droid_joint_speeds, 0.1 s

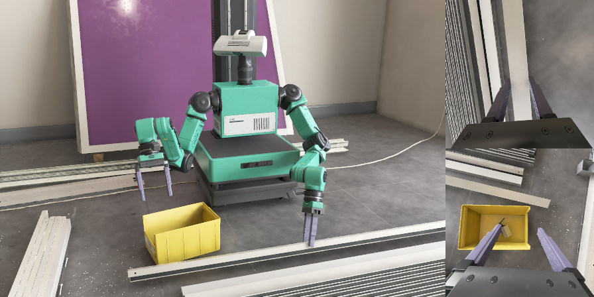R joints 18 23 28 114 31 -116 160, 441 -431 220, 44 6 -90, 13 -99 0, 80. L joints 42 17 -55 74 38 -62 129, 598 55 50, 39 -26 -88, -91 1 -41, 38. Torso joints 19. Camera 1699 -517 791, -92 23 -31, 25 97 -2

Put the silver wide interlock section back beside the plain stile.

[0.00, 0.00, 0.00, 0.00, 0.00, 0.00, 0.00, 0.00, 0.00, 0.01, 0.01, 0.05, -0.01, -0.04, 0.02, 0.98, 0.000]
